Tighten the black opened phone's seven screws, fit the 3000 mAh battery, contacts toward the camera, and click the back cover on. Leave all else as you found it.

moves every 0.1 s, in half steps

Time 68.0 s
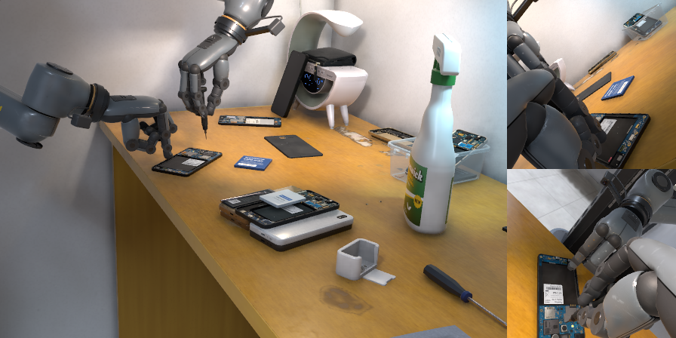C519 R478571538500600500421500439000t517538623i524554624m506555624r486543556e458493483 L461587522541588522422547458000t524457581i523453624m506456575r487460567e340536530

R500510498499434498500 L498510500
R500522498500444500500 L500510500
R500522500500462500500t502519492i499491496m500487493 L500508500t500499500
R500510500t501516494i500492497m500489494
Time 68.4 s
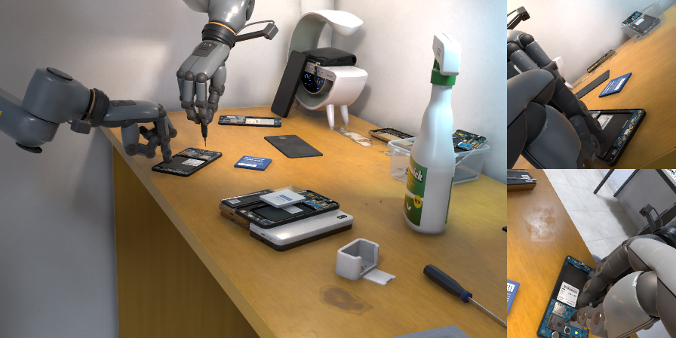C519 R478574538500600500447500415000t517538623i524554624m506555624r486543556e453494488 L461589522541588522422547458000t523457581i523453624m506456575r487460567e340536530

Rt501515494i500493497
L500500500
hold
hold
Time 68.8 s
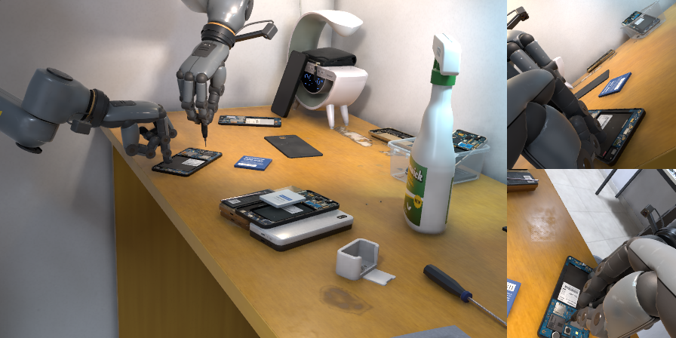C519 R478574538500600500447500415001t517537623i524554624m506555624r486543556e453494488 L461589522541588522422547458000t523456581i523453624m506456575r487460567e340536530

L500502500
L500504500
L500506500
L500506500
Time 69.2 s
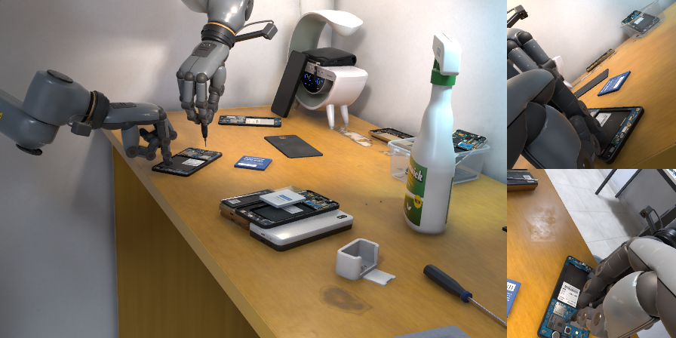C519 R478574538500600500447500415001t517537623i524554624m506555624r486543556e453494488 L461590522541588522422547458000t523456581i523453624m506456575r487460567e340535530

L500504500
L500504500
L500504500
L500506500
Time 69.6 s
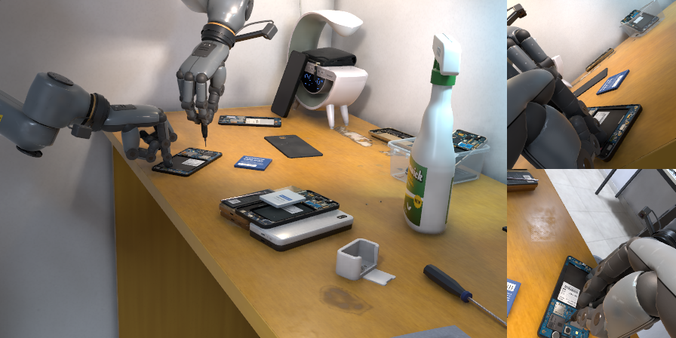C519 R478574538500600500447500415001t517537623i524554624m506555624r486543556e453494488 L461590522541588522422547458000t523456581i523453624m506456575r487460567e341535530

L500506500
L500500500
hold
Li500501500
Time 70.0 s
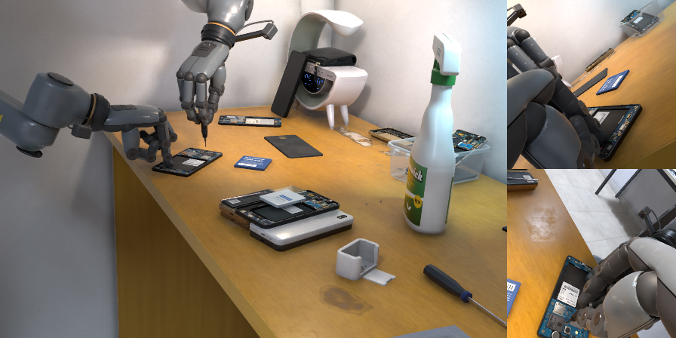C519 R478574538500600500447500415001t517537623i524554624m506555624r486543556e453494488 L461590522541588522422547458000t523456581i524453624m506456575r487460567e341535530

hold
hold
hold
hold
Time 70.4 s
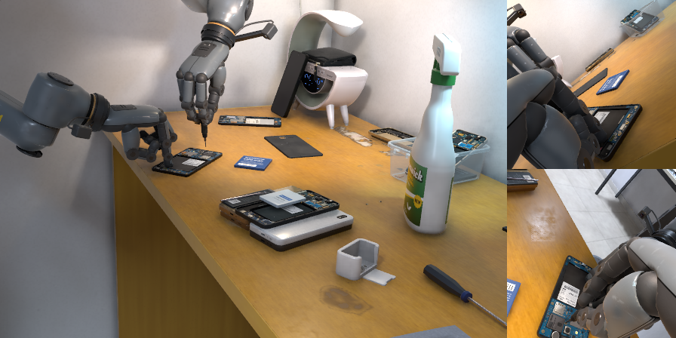C519 R478574538500600500447500415001t517537623i524554624m506555624r486543556e453494488 L461590522541588522422547458000t524456581i524452624m506456575r487460567e341535530

hold
Li500502499
hold
Li500503499
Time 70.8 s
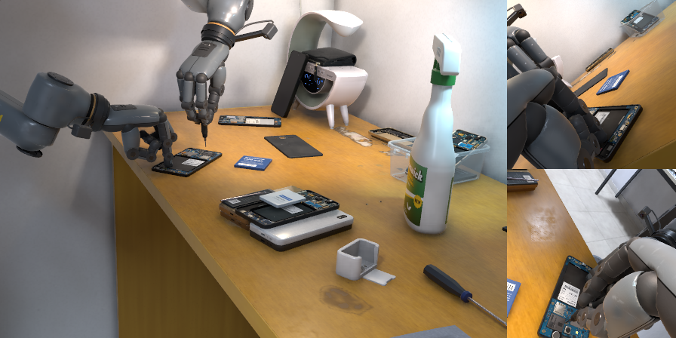C519 R478574538500600500447500415001t517537623i524554624m506555624r486543556e453494488 L461590522541588522422547458000t524456581i523453624m506456575r487460567e341535530

Li500500501
L500504500i500501500
L500508500
L500508500i500502499
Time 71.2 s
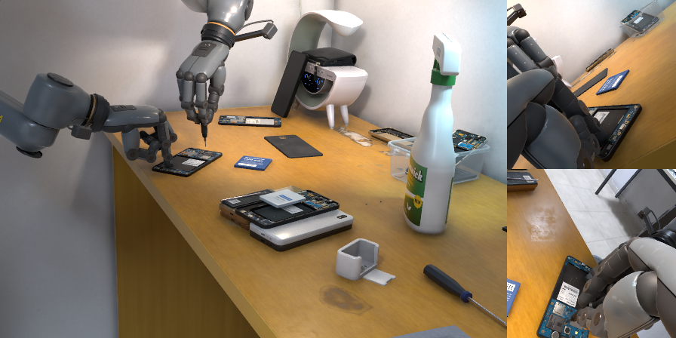C519 R478574538500600500447500415001t517537623i524554624m506555624r486543556e453494488 L461591522542588522422547458000t523456581i524452624m506456575r487460567e341535530

L500510502
L500512502i500503499
Li500504499
hold
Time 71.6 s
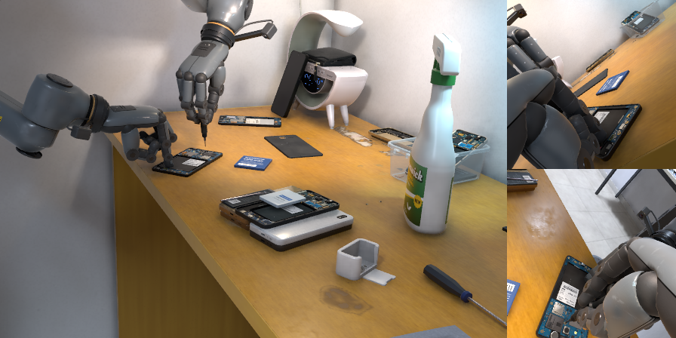C519 R478574538500600500447500415001t517537623i524554624m506555624r486543556e453494488 L461591522542588522423548458000t524456581i524452624m506456575r487460567e341535530

hold
L500512502
L500514502
hold
